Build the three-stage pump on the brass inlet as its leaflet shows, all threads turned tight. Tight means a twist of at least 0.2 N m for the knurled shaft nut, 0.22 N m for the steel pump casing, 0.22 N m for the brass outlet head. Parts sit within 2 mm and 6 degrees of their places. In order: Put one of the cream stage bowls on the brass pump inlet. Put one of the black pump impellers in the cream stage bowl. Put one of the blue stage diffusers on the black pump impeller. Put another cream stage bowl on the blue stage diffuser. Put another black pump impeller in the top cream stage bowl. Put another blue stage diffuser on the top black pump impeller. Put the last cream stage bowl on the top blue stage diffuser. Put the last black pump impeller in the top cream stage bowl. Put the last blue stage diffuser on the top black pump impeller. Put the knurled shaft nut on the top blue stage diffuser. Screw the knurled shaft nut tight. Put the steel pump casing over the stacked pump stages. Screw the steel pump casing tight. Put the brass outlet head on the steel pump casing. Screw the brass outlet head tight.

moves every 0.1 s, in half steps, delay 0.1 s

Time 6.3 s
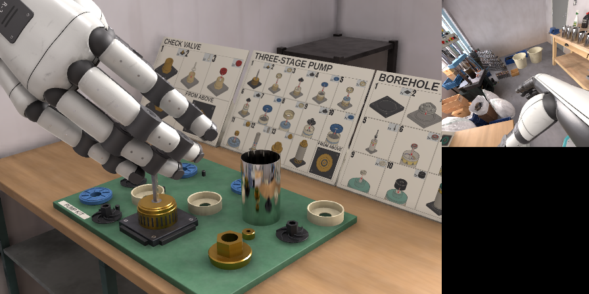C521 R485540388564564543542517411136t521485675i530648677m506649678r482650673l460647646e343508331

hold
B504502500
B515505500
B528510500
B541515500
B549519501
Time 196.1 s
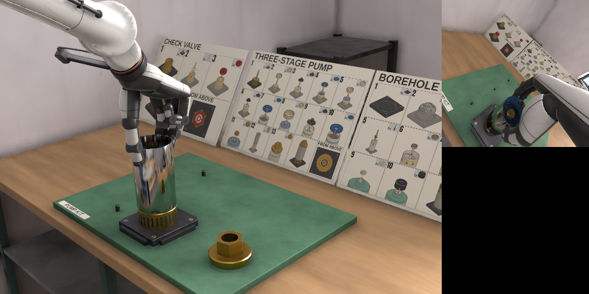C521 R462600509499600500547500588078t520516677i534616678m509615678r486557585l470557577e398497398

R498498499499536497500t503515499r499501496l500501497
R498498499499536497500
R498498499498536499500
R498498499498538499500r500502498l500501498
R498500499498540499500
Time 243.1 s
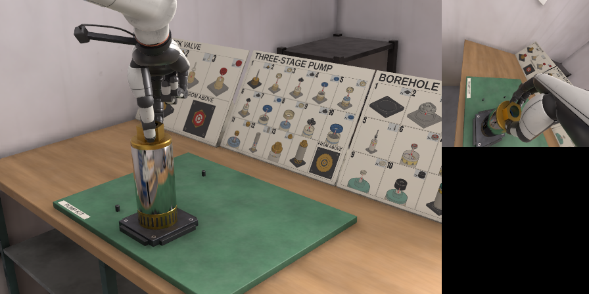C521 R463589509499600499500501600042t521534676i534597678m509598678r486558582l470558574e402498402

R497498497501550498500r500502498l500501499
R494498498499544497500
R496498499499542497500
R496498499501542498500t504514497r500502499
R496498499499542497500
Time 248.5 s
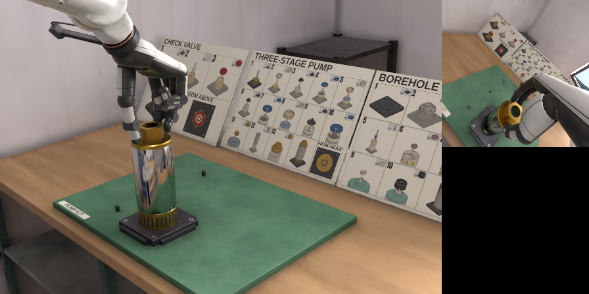C521 R462590509500600498548501588059t521526677i534606678m509607678r486557594l469556585e396497395

R501498498501458503500
R501500496501458503500
R501498498501454503500
R501498498501448503500
R501498498501444503500
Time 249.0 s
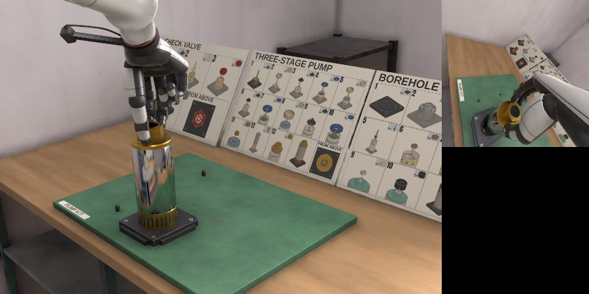C521 R462589509501600499508501600059t521526677i534606678m509607678r486557594l469556585e399497399

R501498498501440503500
R500500500500432504500
R501500498499422504500
R503500499499414504500
R501500498499410504500
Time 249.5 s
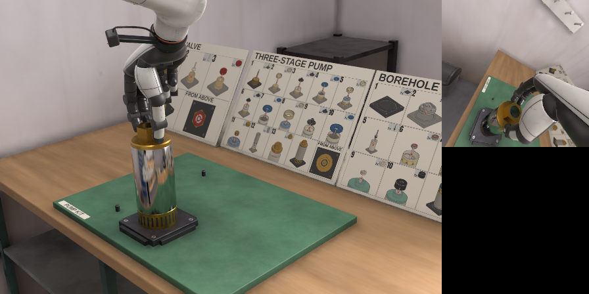C521 R462589509502600499445501583059t521526677i534606678m509607678r486557594l469556585e412500411

R501500498497416503500
R500500500497428503500
R500498500497450503500
R498500499497478503500
R497498497
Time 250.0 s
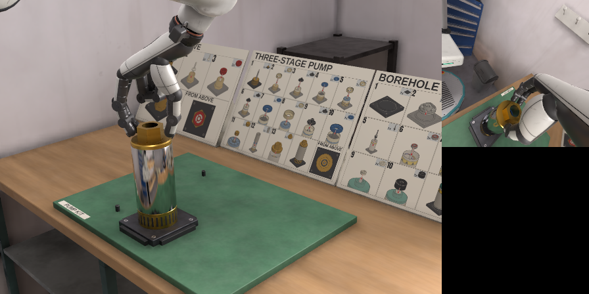C521 R463589509501600500406501534059t521526677i534606678m509607678r486557594l469556585e426508427

hold
hold
Rt500506500i500494500m500495500
Rt500511500i500488500m500489500
Rt500512500i500489500m500489500
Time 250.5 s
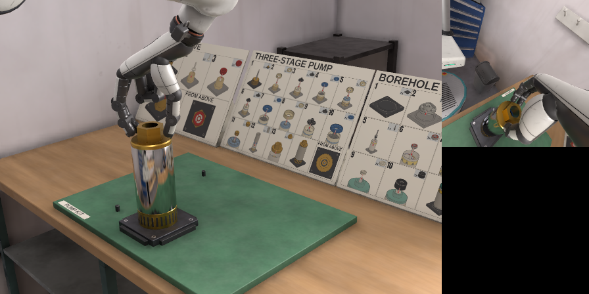C521 R462589509500600499406501534052t521529677i534603678m509604678r486557594l469556585e427509428

R501498498500502500500t500504500m500495500
R501498498500506500500t501505499i500498499m500498499r500500499l501500499
R499500497500510500500t501517496i499492498m500493497r500501496l501500497
R500500496500528500500t502528492i498487496m500488495r500500496l501500496
R499498497500548500500t503530491i498485496m500487495r500500496l501500496
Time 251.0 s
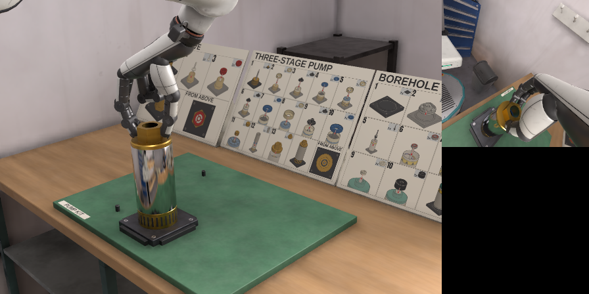C521 R462590509500600498408501540041t521535677i534596678m509598677r486557591l470556583e426508427

R497498497503572499500t504531491i497483495m500485495r499500496l501501496
R497496497503588499500r499500496
R497496497503590499500m499486496r500501496l500501497
R499498497503586497500t505531491r500501496l500501497
R497496497501578496500
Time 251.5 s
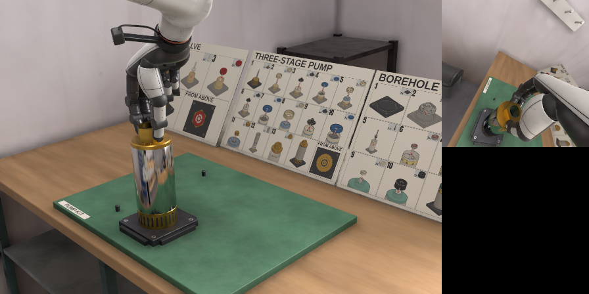C521 R462590509499600498466502594040t520535676i534596678m508597677r486557584l470557577e410499409

R497496497501568496500t505531491r500501496l500501497
R498496499503560497500
R496496499501554496500r499502498l500501497
R496498499501548496500
R496498499501544498500r499502499
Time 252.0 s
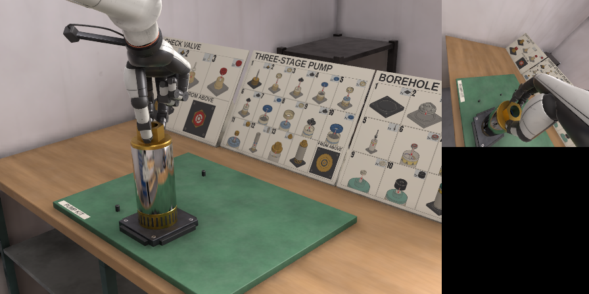C521 R462590509499600499517501598040t520535676i534596678m508597677r486559580l469559573e400498400

R498498499499544497500
R498498499499544497500
R498498499501542498500
R498498499501542498500
R498498499499542497500
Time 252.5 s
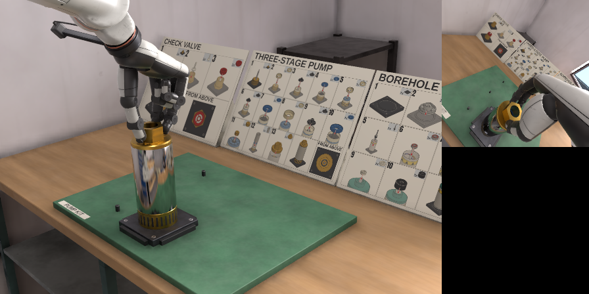C521 R462590509499600500555501583040t520535676i534596678m508597677r486560580l469559572e396497394

R497498501498542499500
R497498501498546499500
R497498501498552499500
R497498501499556497500
R497498501499562497500
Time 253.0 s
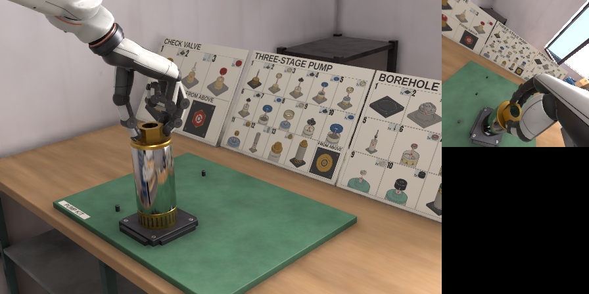C521 R462590509499600500586501551040t520535676i534596678m508597677r486560580l469559572e397497396

R499498502498578499500
R499498502497586501500
R499498502496574499500
R499498502496558499500t507531491r500501499
R499498502497546501500
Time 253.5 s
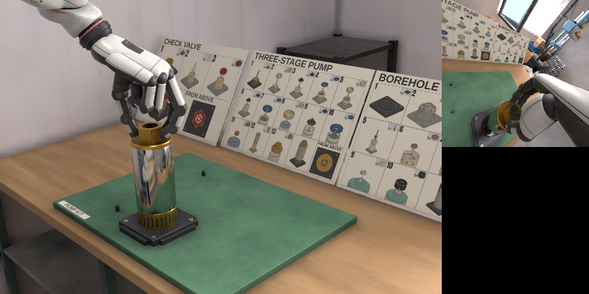C521 R462590509501600500599499484040t520535676i534596678m508597677r486560580l469559572e401499411

R500498500497536501500
R500498500497532501500
R500498500500530500500
R500498500500532500500
R500498500500532500500
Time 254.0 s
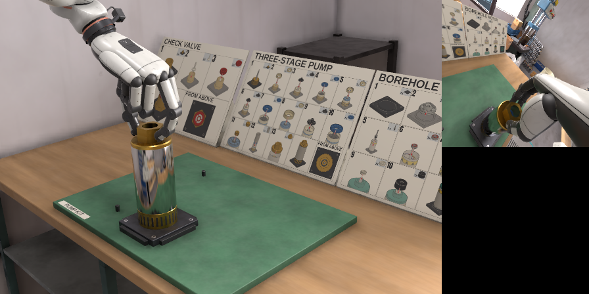C521 R462590509501600500588500453039t519536676i534596678m508597677r486561579l469559572e404502422

R500496500499532502500
R501496498499534502500
R501498498500534500500t511530491
R501496498500530500500
Rt513531491i497483495m500486495
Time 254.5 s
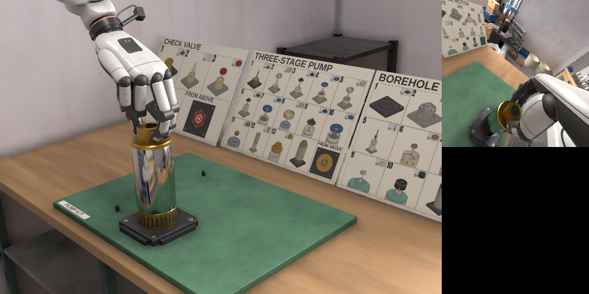C521 R462590509501600500571499430039t517536676i534596678m508597678r486561579l469559572e407505430

R501496498499508502500
hold
R499496497500504500500t516530492i496483496
hold
Rt516529492i496484496
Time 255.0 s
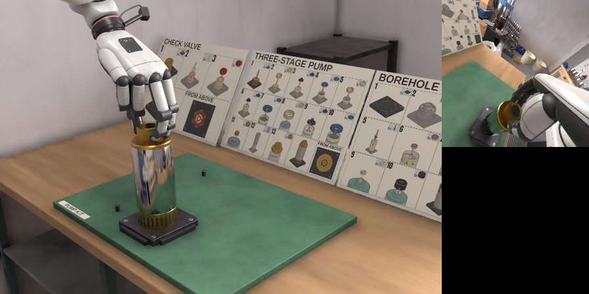C521 R462590509501600499569499427039t516536676i535595678m508597678r486561579l469559572e408506433

Rt511519496i497489497m500491497
Rt503504499i500497499m500498499
Rt500499500i500501500m500501500
R501498498t500499500i500501500m500501500
Rt500498500i500502500m500502500
Rt501498500i500502500m500502500
Rt502493500i499507500m500507500r500499502l500499502
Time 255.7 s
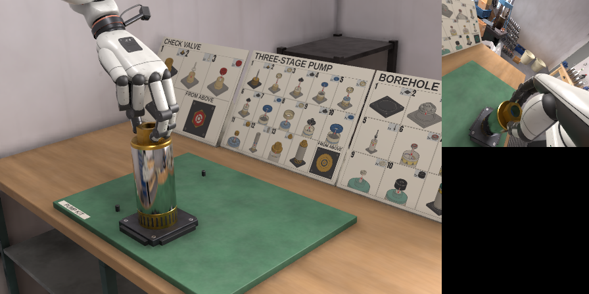C521 R462589509501600499568499426044t515534676i535598678m508600678r486561579l469559572e408506433

Rt504489501i499512500m500512500r501495505l501496504
Rt504486501i499515500m500515500r500497508l501497507
Rt503488500i500512500r500499505l501499505
Rt502493500r500500504l501500503
Rm501501500r500500503l500501504
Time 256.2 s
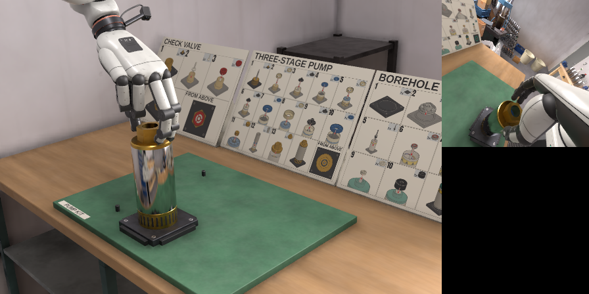C521 R462589509500600499567499426076t520518677i534615678m508616678r486557587l469556578e408506433

Rr500500503l500501504
Rt501500500r500500503l500500502
Rr500500503l501500502
Rr500500503l501499502
R500492496
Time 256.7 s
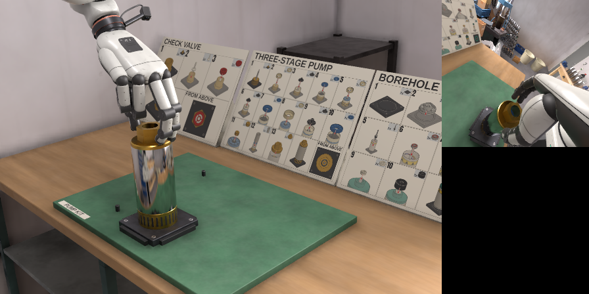C521 R462589509500600499567499426080t521515677i534617678m509617678r486557592l469556583e408506433

R500478496
R501460496500496500500
R503436493496488500500
R505426487489476500500
R508446479482460502500
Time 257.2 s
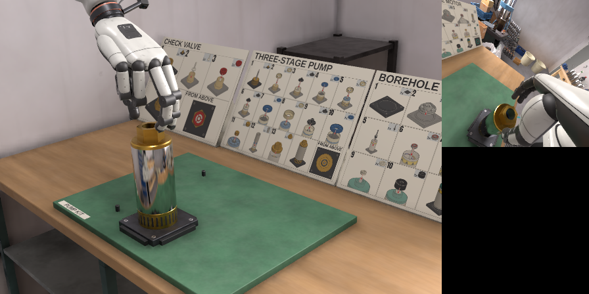C521 R463579508500600497572498431080t521515677i534617678m509617678r486557593l470555584e407505430

R508474473476448502500
R509488469474442501500
R510492467475440499500
R508494467475440499500
R508494467477442500500
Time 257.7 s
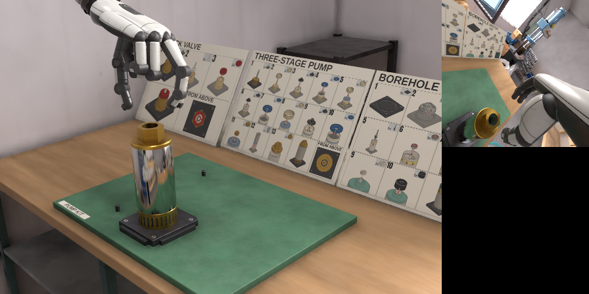C521 R465573501505597477595488471080t521515677i534617678m509617678r486557593l470556584e404501421

R508492467476442502500
R506492466476442502500
R506494466477440500500
R506494466477440500500
R504494465476440502500
